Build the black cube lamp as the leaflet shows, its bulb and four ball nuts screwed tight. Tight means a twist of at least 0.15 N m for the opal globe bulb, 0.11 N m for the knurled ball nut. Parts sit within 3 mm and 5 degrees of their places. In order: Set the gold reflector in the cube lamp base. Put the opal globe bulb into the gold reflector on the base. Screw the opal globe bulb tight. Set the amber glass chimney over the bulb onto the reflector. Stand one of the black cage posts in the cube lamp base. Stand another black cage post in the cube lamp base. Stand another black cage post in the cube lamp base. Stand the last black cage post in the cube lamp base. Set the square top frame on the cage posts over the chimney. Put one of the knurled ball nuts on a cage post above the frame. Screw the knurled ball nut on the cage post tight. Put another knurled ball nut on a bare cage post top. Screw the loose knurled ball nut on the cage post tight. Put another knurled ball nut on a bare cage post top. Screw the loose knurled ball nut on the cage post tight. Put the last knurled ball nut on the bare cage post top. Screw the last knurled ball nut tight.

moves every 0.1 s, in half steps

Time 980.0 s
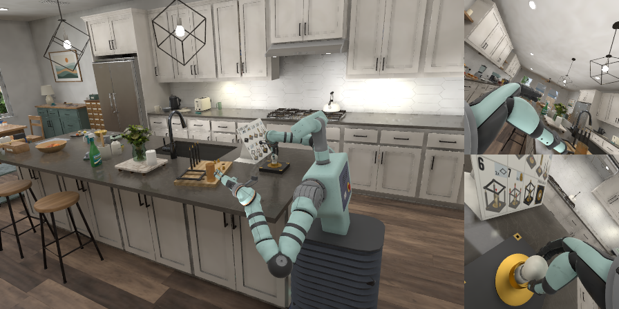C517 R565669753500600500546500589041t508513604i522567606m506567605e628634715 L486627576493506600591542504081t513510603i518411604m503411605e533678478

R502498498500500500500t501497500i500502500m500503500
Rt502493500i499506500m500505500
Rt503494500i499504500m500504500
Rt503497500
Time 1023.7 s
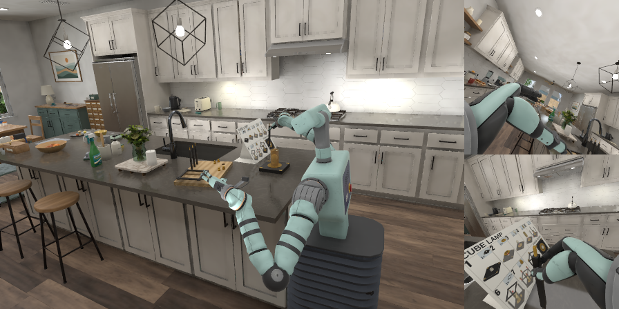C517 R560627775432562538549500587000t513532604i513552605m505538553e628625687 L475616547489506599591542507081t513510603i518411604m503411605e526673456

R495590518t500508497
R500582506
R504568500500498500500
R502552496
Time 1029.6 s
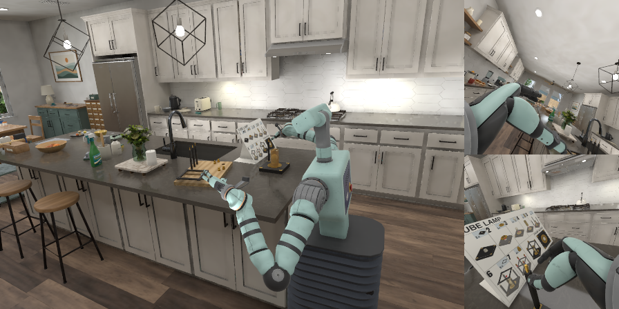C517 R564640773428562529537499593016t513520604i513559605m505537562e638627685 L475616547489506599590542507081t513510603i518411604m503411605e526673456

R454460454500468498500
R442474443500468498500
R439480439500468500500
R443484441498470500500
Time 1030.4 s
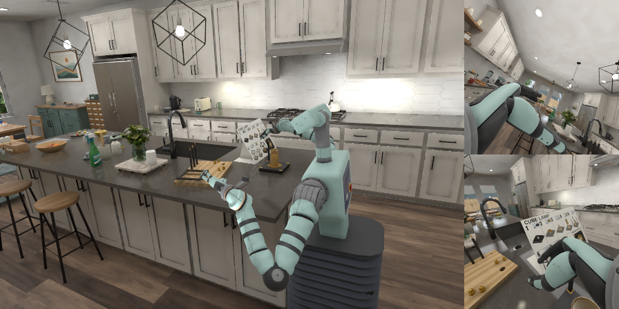C517 R542633752423564498498500600016t513520604i513559605m505537562e634626686 L475616547489506599591542507081t513510603i518411604m503411605e526673456

hold
hold
hold
hold
hold
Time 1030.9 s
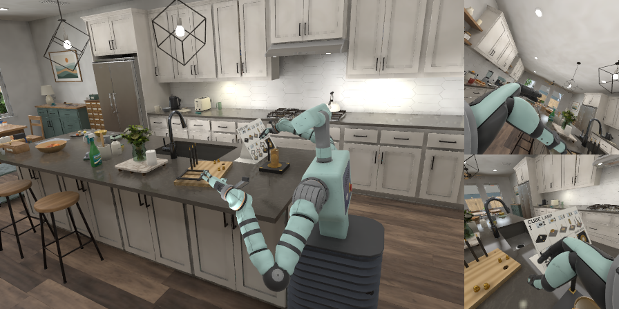C517 R542633751423564497496500600016t513520604i513559605m505537562e634627686 L475616547489506599591542507081t513510603i518411604m503411605e526673456

B500506498
B500518494
B500531490
B500542486
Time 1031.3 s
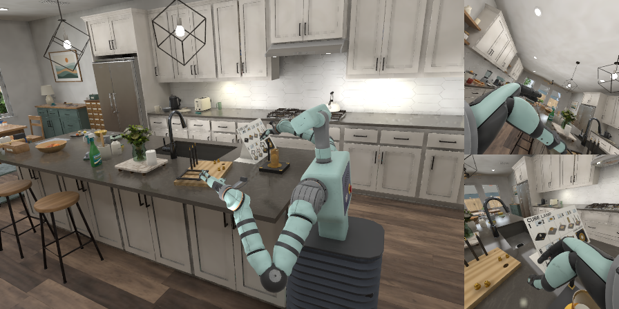C517 R543634747423564498498500600016t513520604i513559605m505537562e633626679 L472615544491506599591542505081t513510603i518411604m503411605e522672450

B500551483
B500558481
B500562480
B500562479
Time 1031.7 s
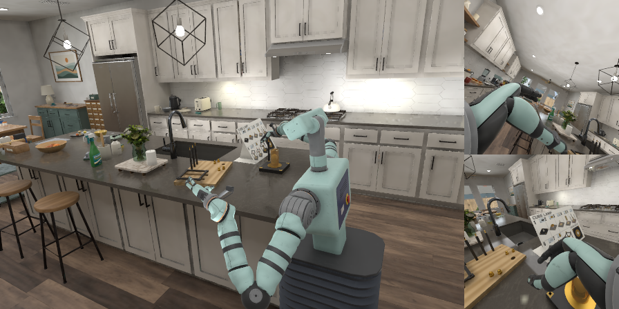C517 R541632726423564503503499600016t513520604i513559605m505537562e629626655 L460616527497506600591542501081t513510603i518411604m503411605e505672433

B500561479
B500557481
B499551484
B499541487
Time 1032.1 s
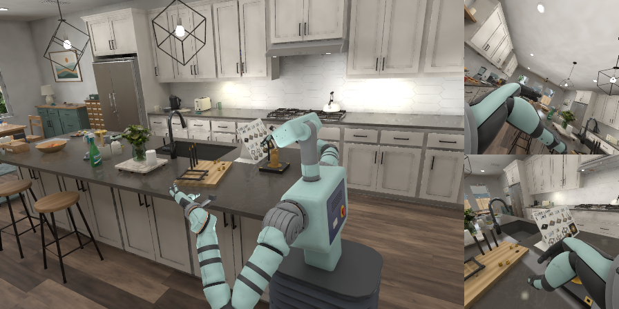C517 R540632707424564507509499600016t513520604i513559605m505537562e623627631 L447616513502506600591542495081t513510603i518411604m503411605e487673417

B500530490
B500518494
B501506497
B505501499
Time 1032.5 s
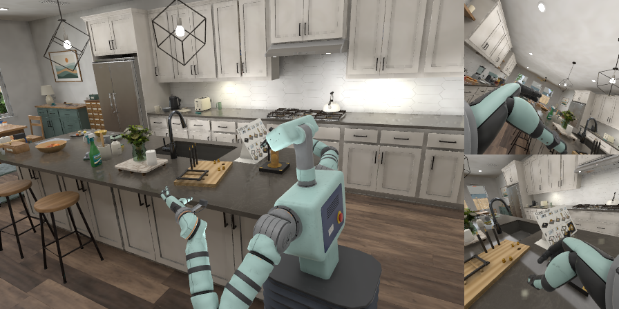C517 R539632700424564509511499599016t513520604i513559605m505537562e621627623 L442616508505505600591542494081t513510603i518411604m503411605e480673412

B511502499
B518504497
B525506496
B532508495
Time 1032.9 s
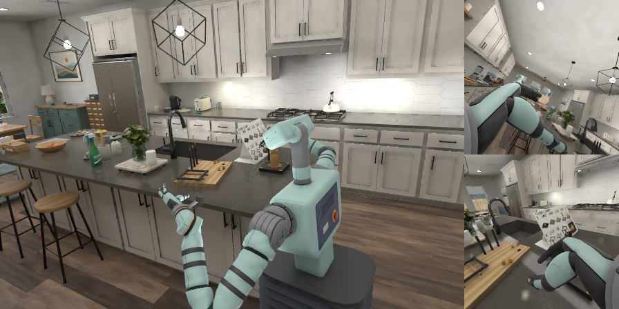C517 R536632704424564509512500599016t513520604i513559605m505537562e615627625 L437615513505506600590542493081t513510603i518411604m503411605e472672415

B538510494
B544511493
B548512492
B553513491
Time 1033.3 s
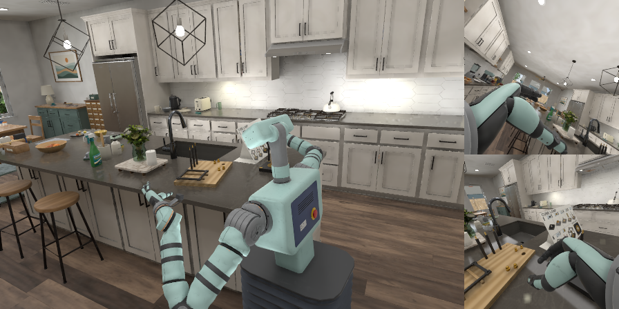C517 R521633711424564511514500599016t513520604i513559605m505537562e599627631 L418616523507506600590542491081t513510603i518411604m503411605e452673424

B558514491
B561515490
B564516490
B567517490
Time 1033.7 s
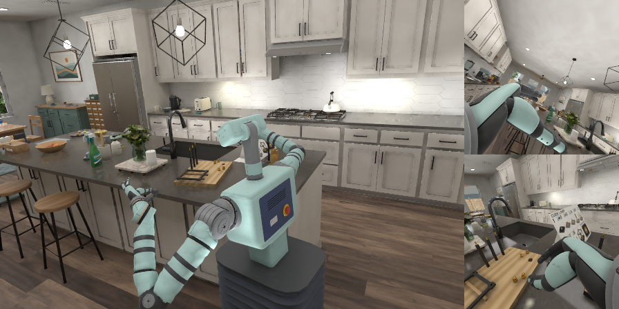C517 R502633723424564513517500599016t513520604i513559605m505537562e578627640 L394616537510506599590542488081t513510603i518411604m503411605e425673438

B568517489
B569517488
B570517489
B569517489
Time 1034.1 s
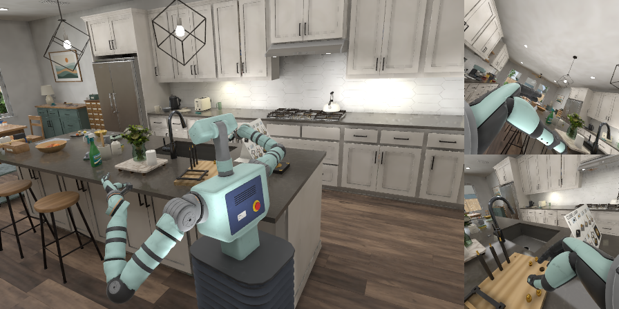C517 R480633736425564516520500598016t513520604i513559605m505537562e554627651 L366616554514506599590542485081t513510603i518411604m503411605e394673454

B568517489
B567516489
B564516490
R502496498 B560515490
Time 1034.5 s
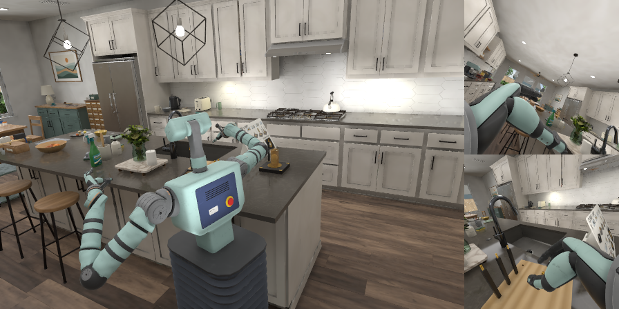C517 R460633750426564518523500597016t513520604i513559605m505537562e531627662 L339616572517506598589542482081t513510603i518411604m503411605e365673470

B557514491
B553513492
B548512492
B543511493
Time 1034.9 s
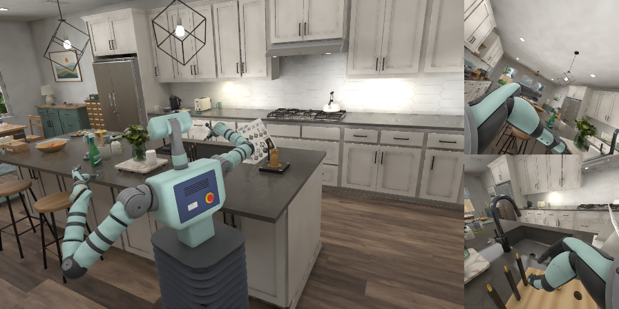C517 R444633762426564520526500597016t513520604i513559605m505537562e513626672 L319616587520506598589542480081t513510603i518411604m503411605e341673485

B537509494
B531508495
B524506496
B518505497
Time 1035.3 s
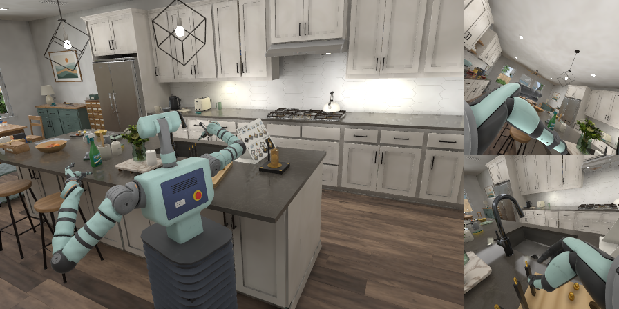C517 R435633769426564521528500596016t513520604i513559605m505537562e502626678 L307616596521506598588542478081t513510603i518411604m503411605e328673493

B511503498
hold
hold
hold
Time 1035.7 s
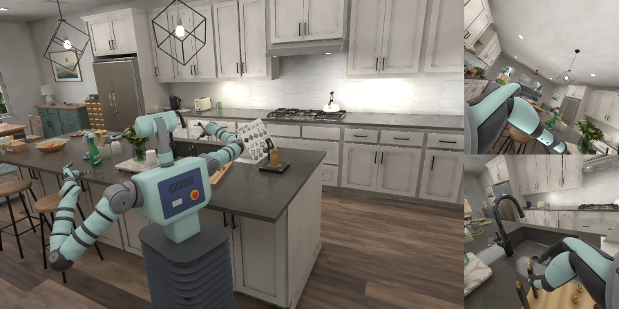C517 R433632770426564522528500596016t513520604i513559605m505537562e500626679 L305616598522506597588542478081t513510603i518411604m503411605e325673495

R502512508
R497530524500500502500
R496544536
R500552542502498504500
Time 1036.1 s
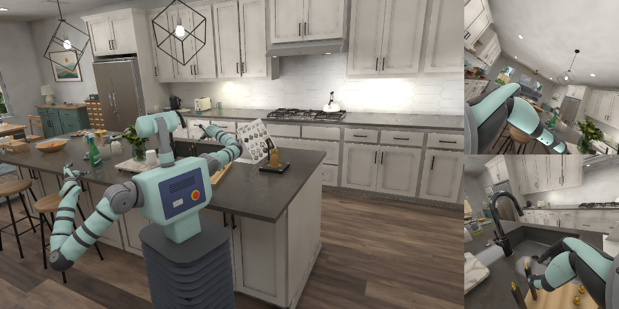C517 R433638775426563521528500596016t513520604i513559605m505537562e496631681 L305616598522506597588542478081t513510603i518411604m503411605e325673495

R498554540
R492550534502500502500
R485536521
R481522511
